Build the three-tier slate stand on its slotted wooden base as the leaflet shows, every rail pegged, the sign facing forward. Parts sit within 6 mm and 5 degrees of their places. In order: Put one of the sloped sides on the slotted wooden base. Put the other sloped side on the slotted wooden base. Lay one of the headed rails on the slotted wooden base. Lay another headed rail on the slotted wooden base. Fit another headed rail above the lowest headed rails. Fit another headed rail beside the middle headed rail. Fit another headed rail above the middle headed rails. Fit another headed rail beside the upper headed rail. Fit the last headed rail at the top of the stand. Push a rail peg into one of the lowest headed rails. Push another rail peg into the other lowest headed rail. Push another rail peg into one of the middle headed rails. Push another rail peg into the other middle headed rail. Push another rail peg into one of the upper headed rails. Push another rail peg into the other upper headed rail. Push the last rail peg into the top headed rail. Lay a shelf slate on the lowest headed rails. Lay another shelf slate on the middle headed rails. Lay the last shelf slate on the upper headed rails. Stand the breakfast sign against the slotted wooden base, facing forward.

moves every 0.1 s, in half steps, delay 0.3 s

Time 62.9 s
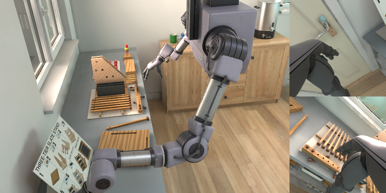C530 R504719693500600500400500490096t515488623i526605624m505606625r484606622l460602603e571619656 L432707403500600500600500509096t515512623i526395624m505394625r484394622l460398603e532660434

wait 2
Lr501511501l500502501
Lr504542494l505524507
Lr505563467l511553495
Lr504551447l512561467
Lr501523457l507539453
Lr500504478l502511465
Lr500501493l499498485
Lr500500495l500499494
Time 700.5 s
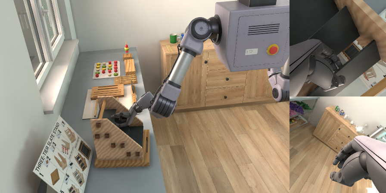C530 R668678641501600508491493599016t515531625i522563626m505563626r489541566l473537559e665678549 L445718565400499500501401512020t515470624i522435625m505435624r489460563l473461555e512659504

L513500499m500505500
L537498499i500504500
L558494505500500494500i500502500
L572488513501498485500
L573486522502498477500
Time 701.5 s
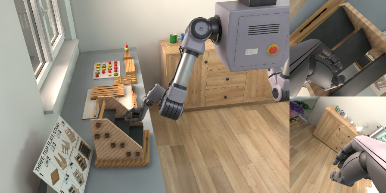C530 R668678641501600508491493599016t515531625i522563626m505563626r489541566l473537559e665678549 L464717570402518498481402510016t515469624i522437626m505438625r489460566l473462559e520663502

L547508544504496461500
L546508543504496461500
L544510542502496462500
L543514544502496460500
L542516546504496461500
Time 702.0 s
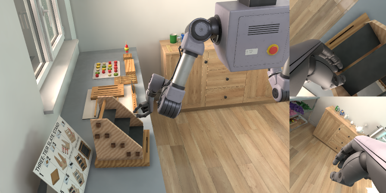C530 R668678641501600508491493599016t515531625i522563626m505563626r489541566l473537559e665678549 L478720581414551497448414505016t515469624i522437626m505438625r489460566l473462559e519665509

L540516545504494461500
L540518547504494461500
L537518548504496461500
L537522548504496461500
L536524550504496461500
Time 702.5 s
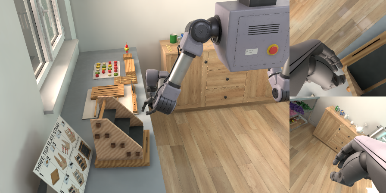C530 R668678641501600508491493599016t515531625i522563626m505563626r489541566l473537559e665678549 L489724592435576496424435501016t515469624i522437626m505438625r489460566l473462559e514667519

L536524550504496461500
L534524551504496461500
L534528551504496461500
L533530553504496461500
L530530550505496464500
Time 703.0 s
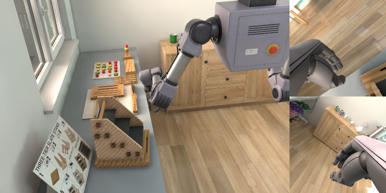C530 R668678641501600508491493599016t515531625i522563626m505563626r489541566l473537559e665678549 L501730605465594497406465496016t515469624i522437626m505438625r489460566l473462559e511667532

L524526543505498470500
L517518528502498479500
L508506514502498490500
hold
hold
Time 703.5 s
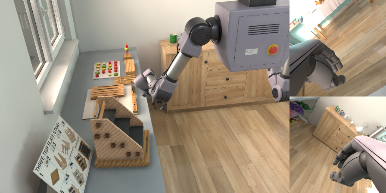C530 R668678641501600508491493599016t515531625i522563626m505563626r489541566l473537559e665678549 L510739619500600500400500492016t515469624i522437626m505438625r489460566l473462559e513668548

hold
B502501500
B507502500
B515505500
B524507500
